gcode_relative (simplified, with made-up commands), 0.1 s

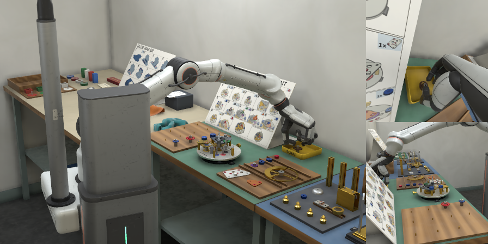R 125 -846 33, 0 0 -100, -46 -89 0, 8, tips 24 46 154, 25 88 157, 9 61 105, -14 57 93, -31 56 83. Base. Camera -1591 372 872, 87 -36 -34, -38 -92 0

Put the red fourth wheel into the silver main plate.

G91 G1 X8.0 Y12.2 Z6.7 A0.0 B0.0 C-1.0 S7.9
